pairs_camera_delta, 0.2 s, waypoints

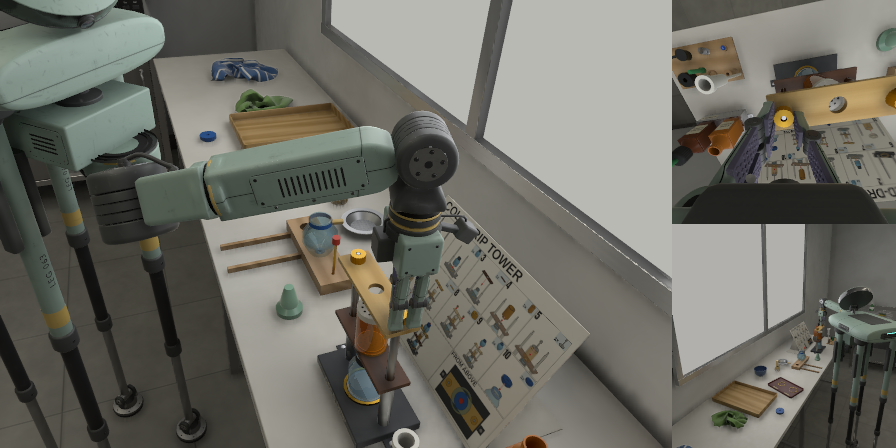R 90 118 730, -3 82 57, -20 -57 80, 24. Base. Camera 785, 4 -82 -57

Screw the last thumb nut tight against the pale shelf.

position x=-2 y=+0 z=-1 rotation rx=-1.0 ry=+23.9 rz=+17.3 grip=-6 | base forward=+0 left=+0 turn_left=+0.0
